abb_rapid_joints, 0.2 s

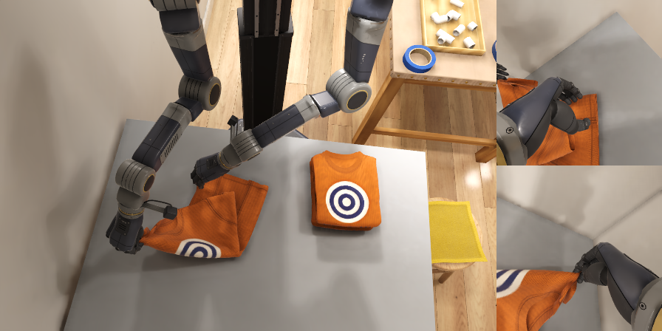R joints -2 15 31 85 -10 -60 4, 504 -388 921, 0 0 -100, 85 -53 0, 0, tips 14 73 108, 20 46 121, 5 36 119, -13 47 122, -28 49 110. L joints -21 21 -52 61 36 -41 -30, 280 -200 816, 0 0 -100, -5 100 0, 46, tips 15 -17 124, 21 -77 126, 4 -78 125, -12 -78 122, -27 -79 109. Torso joints 744. Base. Camera 709 -101 1890, -39 2 -92, 7 100 -1
T_ROB_R: MoveAbsJ [-2.4,14.5,30.5,85.0,-10.0,-60.3,4.2], vmax, fine, tool0;
T_ROB_R: g_MoveTo 0.0;
T_ROB_R: Set_thumb [13.7,73.1,108.4];
T_ROB_R: Set_index [20.4,45.9,120.8];
T_ROB_R: Set_middle [5.2,36.1,118.8];
T_ROB_R: Set_ring [-12.9,47.2,122.0];
T_ROB_R: Set_little [-27.5,48.6,109.6];
T_ROB_L: MoveAbsJ [-21.0,21.4,-52.4,61.3,35.7,-41.2,-30.3], vmax, fine, tool0;
T_ROB_L: g_MoveTo 46.1;
T_ROB_L: Set_thumb [15.3,-16.5,124.5];
T_ROB_L: Set_index [20.7,-77.5,125.7];
T_ROB_L: Set_middle [4.0,-77.7,125.3];
T_ROB_L: Set_ring [-12.4,-77.5,121.5];
T_ROB_L: Set_little [-27.4,-79.3,109.5];
Set_torso [744.5];
Set_base [0.0,0.0,0.0];

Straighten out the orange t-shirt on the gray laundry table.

T_ROB_R: Set_thumb [19.6,77.3,105.2];
T_ROB_R: Set_index [19.2,35.9,114.8];
T_ROB_R: Set_middle [5.0,35.7,117.9];
T_ROB_R: Set_little [-27.4,48.6,109.6];
T_ROB_L: MoveAbsJ [-22.1,22.6,-52.8,58.1,39.3,-39.7,-34.0], vmax, fine, tool0;
T_ROB_L: g_MoveTo 46.7;
T_ROB_L: Set_thumb [15.2,-15.8,124.5];
T_ROB_L: Set_index [20.7,-77.4,125.7];
T_ROB_L: Set_middle [3.9,-77.6,125.4];
T_ROB_L: Set_ring [-12.4,-77.6,121.5];
T_ROB_L: Set_little [-27.3,-79.4,109.5];
